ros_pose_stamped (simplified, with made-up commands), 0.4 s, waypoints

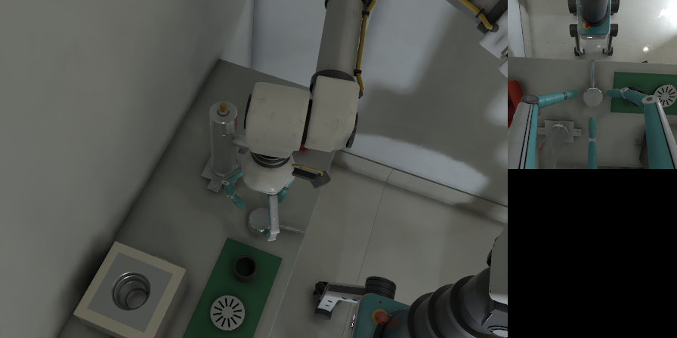R 440 -11 56, 0 -1 -100, 51 86 0, 65, tips 0 -39 199, 34 19 199, -34 19 199. Base. Camera 369 355 840, 13 -49 -86, -95 -31 4
pose: {position: {x: 0.4401, y: -0.0109, z: 0.0556}, orientation: {x: 0.262, y: 0.965, z: -0.002, w: 0.002}}
gripper: {position: 0.0655}
thumb: {thumb_x: 0.0000, thumb_y: -0.0392, thumb_z: 0.1993}
index: {index_x: 0.0339, index_y: 0.0195, index_z: 0.1994}
middle: {middle_x: -0.0341, middle_y: 0.0193, middle_z: 0.1994}
base: {forward: 0.0000, left: 0.0000, turn_left: 0.000}

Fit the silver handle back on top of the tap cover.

pose: {position: {x: 0.4406, y: -0.0103, z: 0.0168}, orientation: {x: 0.262, y: 0.965, z: -0.002, w: 0.001}}
gripper: {position: 0.0660}
thumb: {thumb_x: 0.0000, thumb_y: -0.0387, thumb_z: 0.1994}
index: {index_x: 0.0341, index_y: 0.0195, index_z: 0.1994}
middle: {middle_x: -0.0336, middle_y: 0.0196, middle_z: 0.1995}
